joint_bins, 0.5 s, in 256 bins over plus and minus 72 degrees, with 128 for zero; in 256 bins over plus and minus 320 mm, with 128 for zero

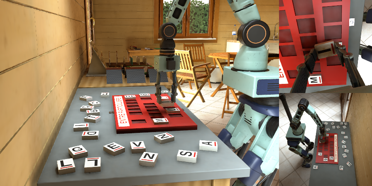R joints 15 23 8 133 -7 24 78, 374 -45 65, 0 1 -100, -98 -19 0, 53. Torso joints 370. Base. Camera 624 1071 359, -12 -97 -23, -99 12 0

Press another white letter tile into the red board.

136 129 123 132 133 122 128 81 128 128 128 128
